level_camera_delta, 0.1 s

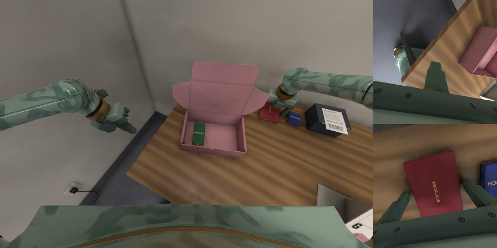R 410 540 433, 6 99 13, 91 0 -40, 110. L -200 449 260, 43 90 3, 90 -43 6, 0. Base. Head 0 57. Camera 1359, 0 84 54, 100 0 0

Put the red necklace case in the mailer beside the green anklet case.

R500503501500500500500 L500500500 B500500500 E501500
